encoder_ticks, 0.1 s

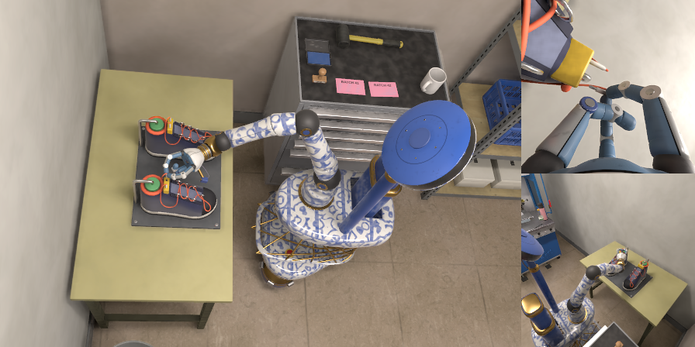R joints 24 24 23 106 120 51 -144, 690 119 243, 76 64 3, -3 -1 100, 14, tips 0 28 102, 8 1 135, -8 1 135. Torso joints 350. Base. Camera 627 930 1962, -14 -44 -89, -99 -2 17
2327,2323,2315,3248,3408,2630,409,14,0,28,102,8,1,135,-8,1,135,350,0,0,2048

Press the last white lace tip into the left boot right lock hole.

2327,2328,2316,3251,3415,2636,405,0,0,28,102,-2,0,130,2,-1,129,350,0,0,2048
